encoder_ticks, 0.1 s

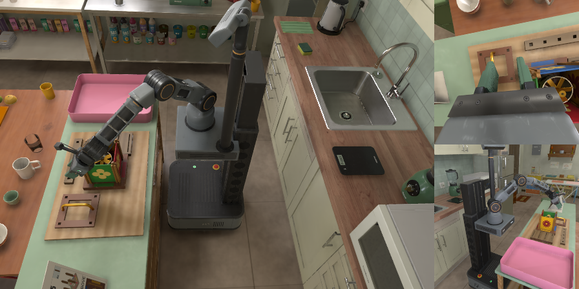R joints -44 42 75 137 -39 70, 580 388 223, 65 2 -76, 3 -100 0, 38. Torso joints 516. Base. Camera 106 1133 1336, -8 -62 -78, -100 4 7
1548,2529,2898,3604,1601,2849,38,516,0,0,2048

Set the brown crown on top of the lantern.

1523,2632,2771,3598,1576,2865,38,516,0,0,2048
